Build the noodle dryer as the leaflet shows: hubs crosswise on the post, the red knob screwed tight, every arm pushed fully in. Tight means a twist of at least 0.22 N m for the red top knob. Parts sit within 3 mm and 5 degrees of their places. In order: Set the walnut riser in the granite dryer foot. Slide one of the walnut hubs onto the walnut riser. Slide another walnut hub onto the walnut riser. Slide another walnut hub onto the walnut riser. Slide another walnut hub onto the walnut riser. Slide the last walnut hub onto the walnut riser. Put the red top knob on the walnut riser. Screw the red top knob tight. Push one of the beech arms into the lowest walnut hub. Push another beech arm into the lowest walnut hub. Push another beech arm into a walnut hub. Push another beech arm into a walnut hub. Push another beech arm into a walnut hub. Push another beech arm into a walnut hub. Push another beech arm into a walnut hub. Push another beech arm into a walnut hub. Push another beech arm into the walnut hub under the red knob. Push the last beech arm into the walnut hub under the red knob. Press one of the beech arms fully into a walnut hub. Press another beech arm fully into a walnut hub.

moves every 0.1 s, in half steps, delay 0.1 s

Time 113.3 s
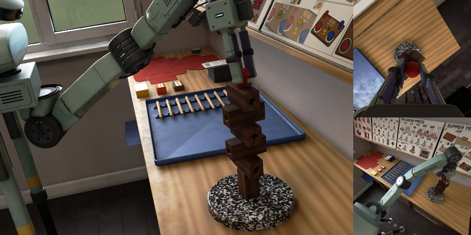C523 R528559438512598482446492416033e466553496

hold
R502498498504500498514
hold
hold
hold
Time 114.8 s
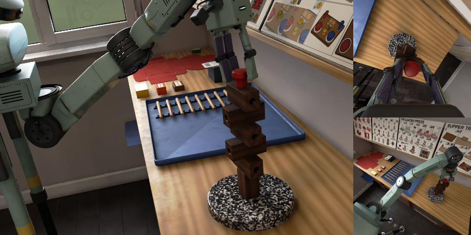C523 R528558438513598484576480438047e465553495

R500500500486388518500
R500500500484386518500
R500500500484388518500
R500500502484386520500
R500500500484388520500
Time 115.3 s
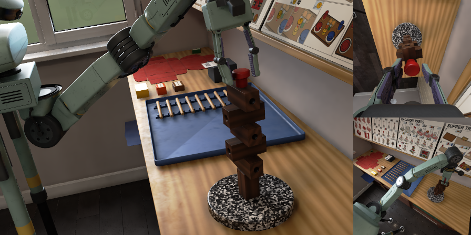C523 R528558438513598484592494539047e465552495

R500500500486388518500
R500500500486386518500
R500500500484384518500
R500500500484384520500
R500500502484388520500
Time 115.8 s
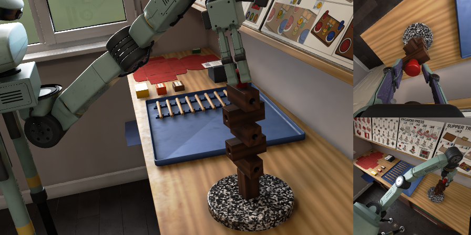C523 R528558438513598484509515598047e465552495

R500500500486388518500
R500500500486388518500
R500500500484386520500
R500500502484386520500
R500500500484384520500e502504496
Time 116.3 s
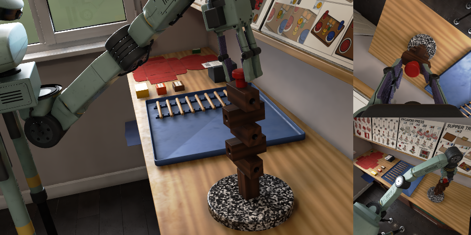C523 R528558438513598484417520553047e465551496

R500500498486386518500
R500502500486390518500
R500500500486402516500
R500500502488416514481
R500500500494450510500
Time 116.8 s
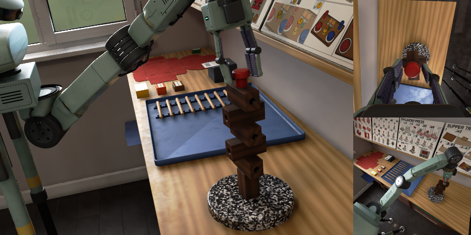C523 R528558438514598484409506460047e465551496

R500500500498480504500
hold
hold
hold
hold
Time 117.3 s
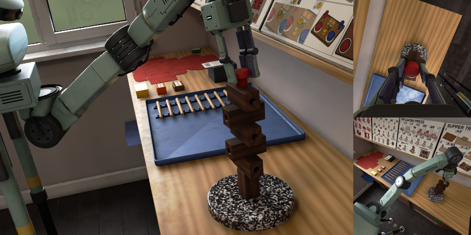C523 R528558438513598484412504452033e464551495

R500500500500500500491
R500500500500502500500
R500500500504526496500
R500500500508556490500
R500500500512582484500
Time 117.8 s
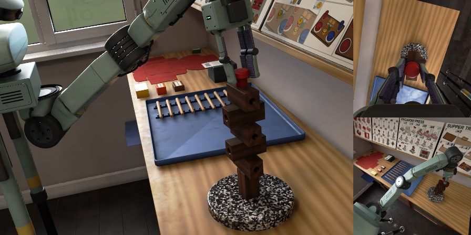C523 R528559438512598484405507471033e464551495

R502498500514602480500
R502498500514610480500
R502498500514614478500
R502498500514614478500
R502498500514612478500
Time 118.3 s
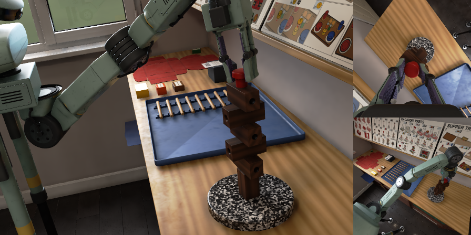C523 R528559438512598485428519567033e465552494

R502498500514612478504
R502498498514612480500
R502498498514614480500
R502498498514612480500
R502498500516614478500
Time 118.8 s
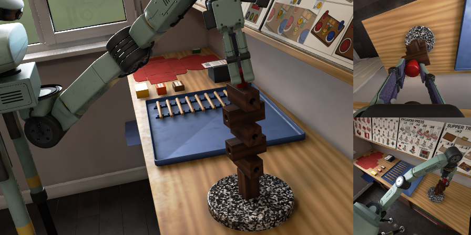C523 R528559438513598483527513595033e465552496

R502498498516612478500
R502498498518614478500
R500500498518614478492
R500500498516616478500
R502498498516614478500
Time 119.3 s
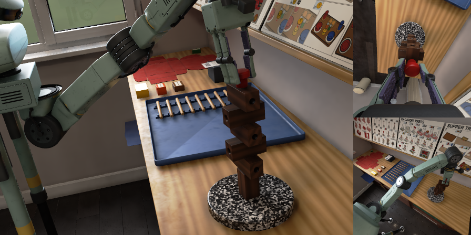C523 R528559438512598484597492523033e465553495

R502498498516614478500
R502498498514612478500
R502500500514614480500
R502500500514612480500
R502500498514614478500
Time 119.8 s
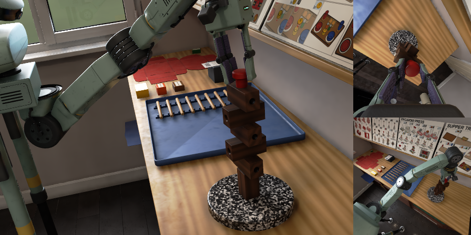C523 R528559438512598485563480425033e465553494

R502500498514614478500
R502500498514612480500
R502500498514612482500
R502498498514600482500
R502498500514580484500
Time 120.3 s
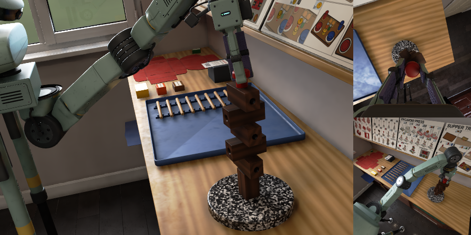C523 R528559438512598483466488407033e466553495

R500498498510552488500
R502500498506522494500
hold
hold
R500500500500500500500
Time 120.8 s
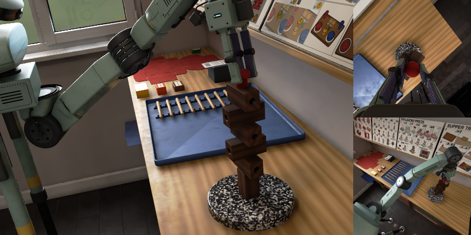C523 R528559438512598483444493418033e466553495

hold
hold
hold
R500500498500500500514
hold
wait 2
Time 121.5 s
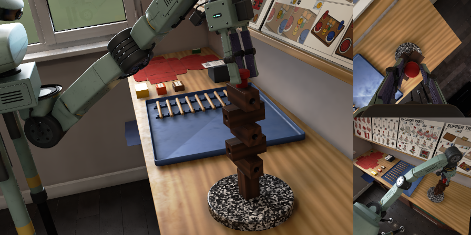C523 R528559438512598483444493418047e466553495

hold
R500500500500480500500
R500498500496450506500
R500498500492424512500
R500498500488404516500
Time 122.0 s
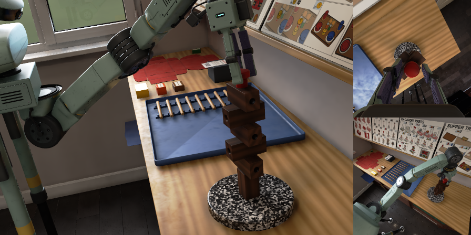C523 R528558438513598484474488404047e465553495

R500498500486392518500
R500500500484390518500
R500500500486390518500
R500500500486388518500
R500498498486390518500
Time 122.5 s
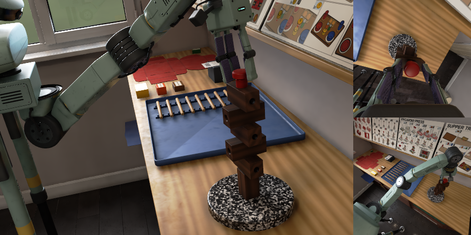C523 R528558438513598485571480432047e465552494

R500500500484390518500
R500500500484390518500
R500500502486388518500
R500500500486388518500
R500500500484390518500
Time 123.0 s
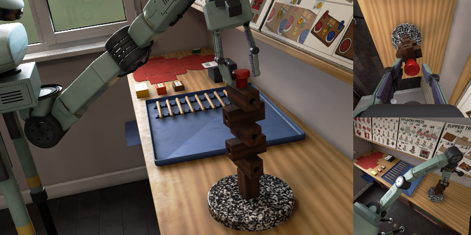C523 R528558437513598484595492530047e464552495

R500500502484388518500
R500500502486388520500
R500500500486388520500e502504494
R500500498486388518500
R500502500486398516500
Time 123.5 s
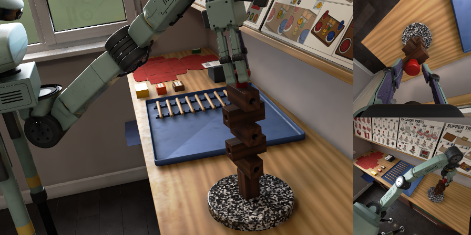C523 R528558438513598484521513597047e465552495

R500500500488416514476
R500500500492444510500
R500500500498476504500
hold
hold
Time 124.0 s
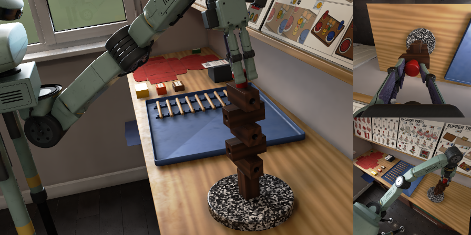C523 R528558438513598485477518596034e465551495

hold
hold
hold
hold
R500498498502518496500
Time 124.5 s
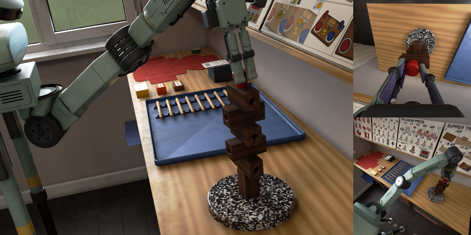C523 R528558438513598485477518596033e465551495

R500498498504544492500
R500498498508570488500
R500500498512588484500
R500500498516598482500
R500498498518602480500
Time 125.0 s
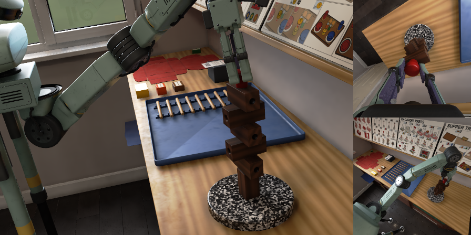C523 R528559438512598482540511591033e465552496

R500498498516602480500
R500498498516602478500
R500498498516602478500
R500498498516600478500
R500498498514600480500
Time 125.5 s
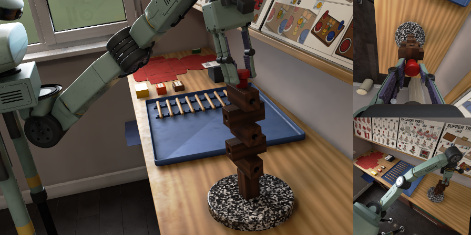C523 R528559438512598484597492521033e465552495

R500498498514600480500
R502500498512592482500
R502500500510578484500
R502500500506554490500
R502500500502526494500
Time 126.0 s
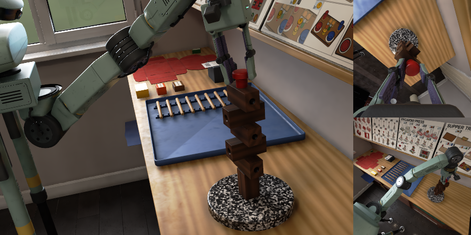C523 R528558438513598485584481449033e465552494

hold
hold
R504500500500502498525
hold
hold
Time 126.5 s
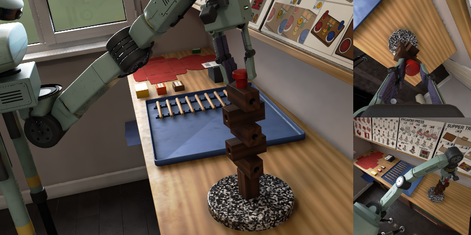C523 R528558437513598485582480447040e465552495

hold
hold
hold
hold
hold
R486500492
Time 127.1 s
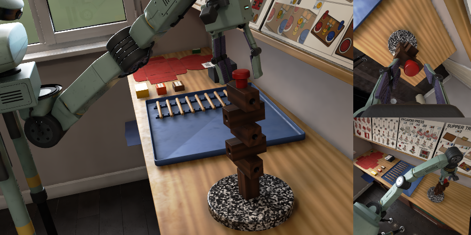C523 R528558437514598484582480447058e465552495

R474500482
R464500480
R456500482
R446502494498502502500e512510536
R436508513500502504466
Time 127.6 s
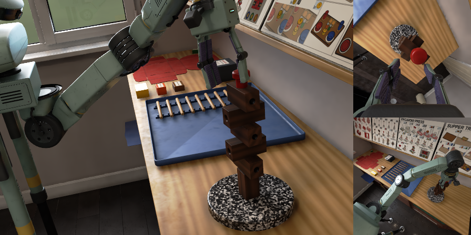C523 R517559433514598484582480446058e467553501

R434516545500500504500
R433524573500498504500
R443530600502494506500
R451534614504490508500
R459536620504488508500
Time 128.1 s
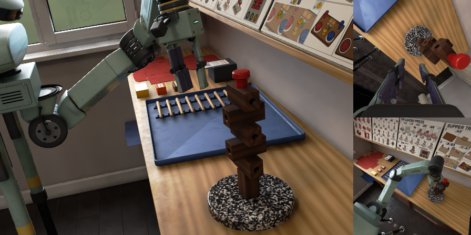C523 R501565453512598486584482450026e468559530

R465538624506488506500e475526616
R469536622506486506500e457514614
R469538622506484506500e437504615
R471538622504484506500e427504609
R471540626504484506500e417506605
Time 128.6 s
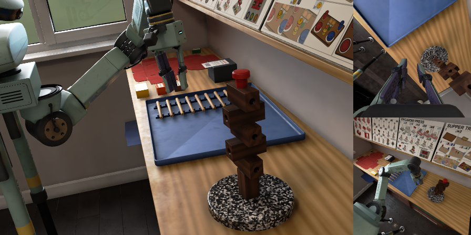C523 R492576486511599491591487461024e454563562

R473540624504484506500e411510595
R473540624504482506500e403510585
R473542624504482504500e397512579
R473542624504482504500e391510569
R473542620504482504500e392512557
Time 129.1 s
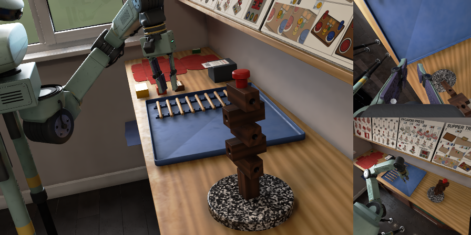C523 R484587519508600495597491476024e427567585

R473546622504482502500e388512547
R473546618504482502500e398524541
R473548620502480502500e394516529
R475548616502482502500e402518521
R473550616502482500500e408514511
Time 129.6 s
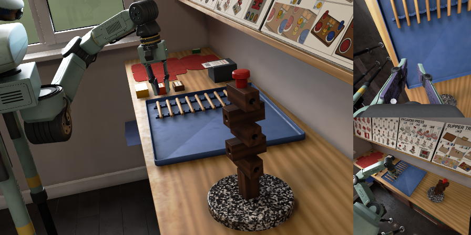C523 R476600552507600498599492493024e398572595

R473554616502482500500e410512505
R475554614504482500500e424524505
R475560614502482498500e436542507
R477564604502484498500
R479566590502488500500
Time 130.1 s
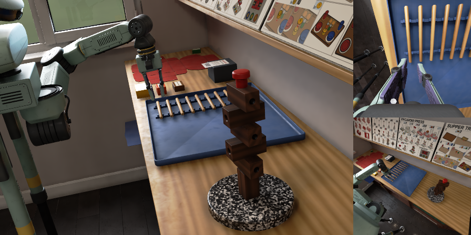C523 R469616582508600500599492509024e378581597

R485562570502492500500
R494546542
R498526520502498500500
R500512508
R502504502
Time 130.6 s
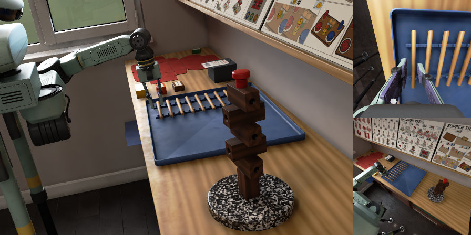C523 R466627593508600501599492513024e374587597

hold
hold
hold
R502514498
R504528498
R506532498
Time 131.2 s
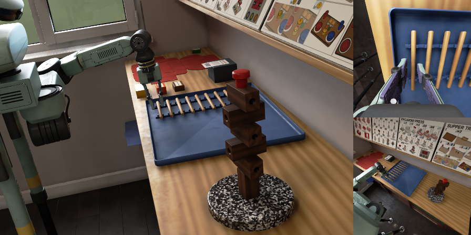C523 R467630593508600501599492513024e374589598

R506526498
R502516498
hold
hold
R500500500500500498476
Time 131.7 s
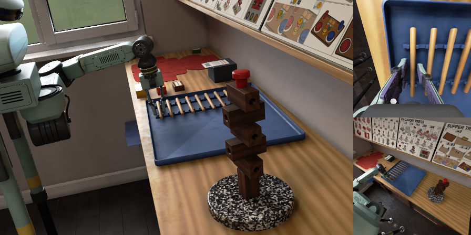C523 R467634592508600501599492513024e374591598

hold
R500498500
hold
hold
hold
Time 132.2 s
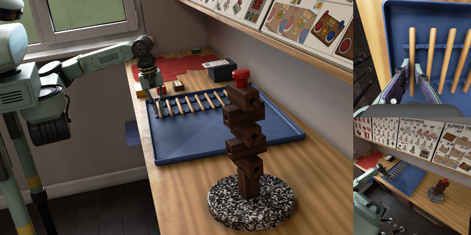C523 R467633592509600501599491513011e374591598

hold
hold
hold
hold
R500488500
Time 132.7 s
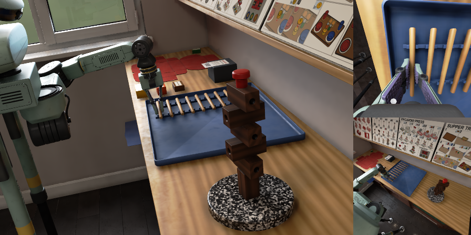C523 R467633592509600501599491513010e374591598

R502474496
R508466482500508504500
R514464464502520506500
R523466442504540512500e546440494
R529470420504558516500e568432491
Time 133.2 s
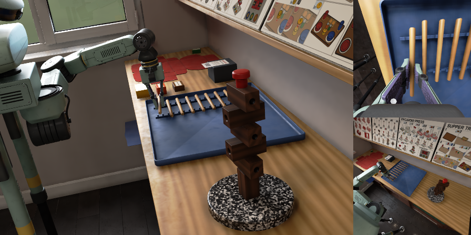C523 R471625585504600502600496497010e381582597

R535472406508570520500
R539476396510580520500
R539482396514582518500
R539484396516582518500
R539484396518582516500
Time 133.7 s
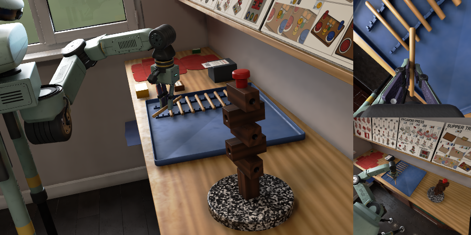C523 R481619558491598516571517432010e409572593

R539486396520584512500
R539488396522584508500
R541488394522582506500
R543488390524584502500
R543488390524582500500
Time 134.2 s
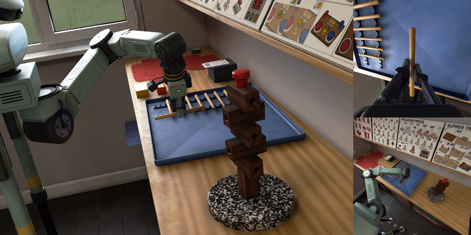C523 R492615529505592540501540408010e437565578

R541488388524580496500
R543490386522580492500e565490433
R545488382522580488500e559496435
R547488378520580486500e551494434
R545490378518576484500e541492440
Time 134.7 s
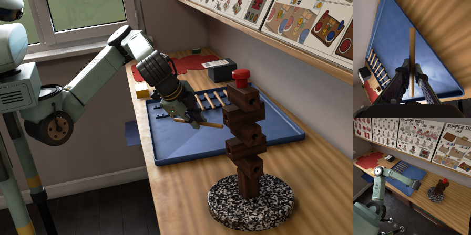C523 R505612497543580542445560442010e455561559

R545490380514568482500e534494444
R539492396508552486500e526498454
R531494414504536490500e522500458
R522496442502520494500e518502468
R514500468
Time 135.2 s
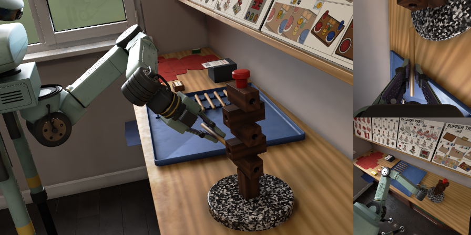C523 R514610471566571526433571476010e463560545

R508500488498502498500
R504500496
hold
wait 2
R500500498
R502500494
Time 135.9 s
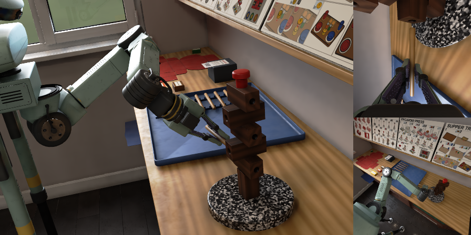C523 R515610470566571525434571476010e464560544

R504500490
R506500490
R504500490
R504500488
R504500488
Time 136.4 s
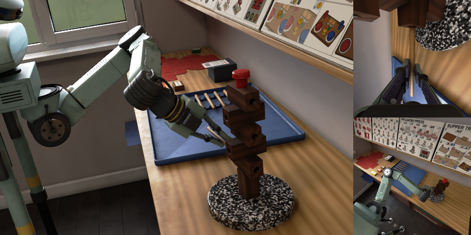C523 R516610467566571525434571476010e465560541

R504500490498500500500
R504502490
R504502488
R504500488
R504500490
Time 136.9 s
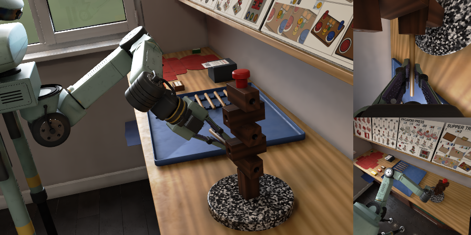C523 R517610464566571524434571475010e467560539

R504500490
R504500488
R504502488
R504502490498500498500
R504502490
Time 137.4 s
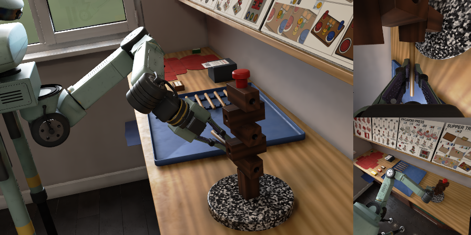C523 R518610461567570524434571475010e468560536

R504502490
R502502494498500500500
R500500500500500500500
R500500498
hold
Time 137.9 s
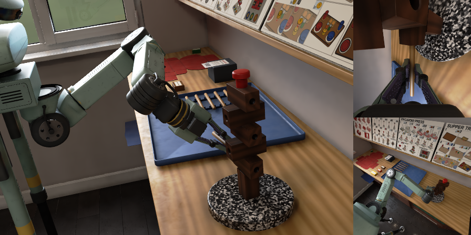C523 R519610460567570524434571475010e468560535

hold
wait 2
R502502498496500500500e506512504
R500504498494500500500e508520510
Re506516506
R500502498498500500514
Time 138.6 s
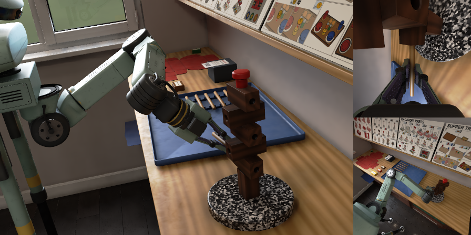C523 R519611460567571522435571473010e469563536

R502502498500500500500
hold
hold
hold
hold
